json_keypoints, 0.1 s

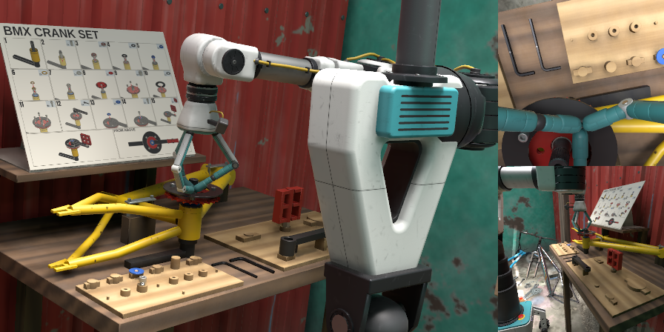R 515 -15 125, 0 0 -100, 54 84 0, 3, tips 0 -6 166, 7 5 167, -7 3 168. Base. Camera -675 800 531, 76 -61 -22, -60 -79 11
{"arm": {"points": [515.4, -15.3, 245.4, 509.1, -25.0, 125.4, 521.2, -6.0, 125.4], "thumb": [0.0, -6.4, 166.0], "index": [7.3, 4.5, 167.1], "middle": [-7.3, 3.3, 167.6]}, "base": [0.0, 0.0, 0.000]}

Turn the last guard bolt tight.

{"arm": {"points": [515.6, -14.2, 245.3, 514.7, -27.7, 125.4, 516.1, -1.1, 125.3], "thumb": [0.0, -8.2, 166.0], "index": [9.3, 5.5, 167.1], "middle": [-9.3, 5.3, 167.6]}, "base": [0.0, 0.1, 0.000]}
